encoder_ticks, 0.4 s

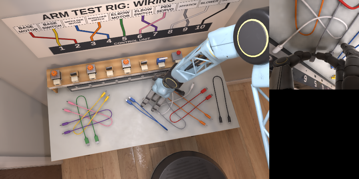R joints 3 63 12 110 -33 1 -101, 656 128 32, 11 18 -98, -72 69 5, 12, tips 0 -20 158, 30 95 176, 0 15 160, -30 101 174. Torso joints 765. Base. Camera 362 338 1157, 28 -8 -96, -27 -96 0
2079,2764,2187,3296,1671,2062,902,12,0,-20,158,30,95,176,0,15,160,-30,101,174,765,0,0,2048

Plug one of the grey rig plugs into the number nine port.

2098,2669,2181,3369,1715,2066,961,0,0,-12,154,30,95,176,0,3,154,-30,99,175,765,0,0,2048
